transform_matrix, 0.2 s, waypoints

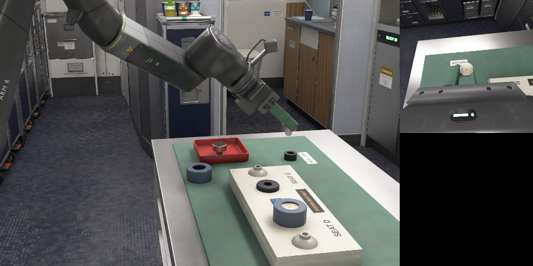R 619 401 107, 70 20 -68, 26 -96 0, 30. Camera 548 -599 416, -11 94 -32, 99 11 -1
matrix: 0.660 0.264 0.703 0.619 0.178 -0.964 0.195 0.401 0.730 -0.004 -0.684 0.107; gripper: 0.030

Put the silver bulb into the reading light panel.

matrix: 0.667 0.205 0.716 0.607 0.143 -0.979 0.147 0.353 0.731 0.005 -0.682 0.111; gripper: 0.021
